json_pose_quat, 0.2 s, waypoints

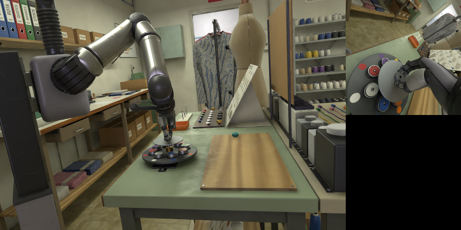R 309 -262 69, 0 0 -100, 62 78 0, 17, tips 12 25 104, 21 54 105, 4 55 105, -9 36 47. Base. Camera -76 -975 304, 49 85 -20, 85 -52 -11
{"arm": {"position": [0.309, -0.262, 0.069], "rotation": [0.001, -0.328, -0.945, -0.001], "gripper": 0.017, "thumb": [0.012, 0.025, 0.104], "index": [0.021, 0.054, 0.105], "middle": [0.004, 0.055, 0.105], "ring": [-0.009, 0.036, 0.047]}, "base": [0.000, 0.000, 0.000]}

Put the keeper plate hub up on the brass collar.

{"arm": {"position": [0.311, -0.262, 0.063], "rotation": [0.000, -0.335, -0.942, -0.002], "gripper": 0.002, "thumb": [0.015, 0.049, 0.093], "index": [0.018, 0.041, 0.100], "middle": [0.004, 0.042, 0.099], "ring": [-0.009, 0.035, 0.047]}, "base": [0.001, 0.000, -0.001]}
